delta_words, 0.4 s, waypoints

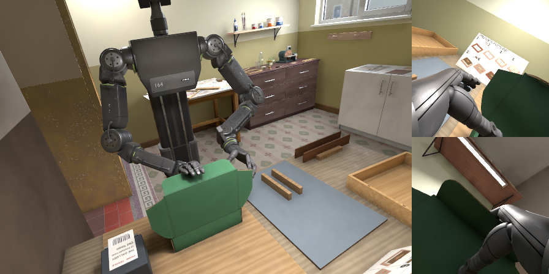R -62 392 507, 39 17 -90, 7 -98 -16, 81, tips 13 -10 103, 18 89 104, 3 90 105, -11 90 102, -24 87 86. L 54 444 627, -35 35 -87, -93 0 38, 81, tips 12 10 103, 18 -88 105, 3 -90 105, -11 -90 102, -24 -87 86. Base. Camera 1442, -6 43 90, 99 13 0

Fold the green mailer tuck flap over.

R left 14 up 44 away 29 tipaway 9 tipleft 3t500501500i500500500m500500500r500500500l500500501 L right 0t500499500i500499500m500500500r500500500l500499500 B500500500
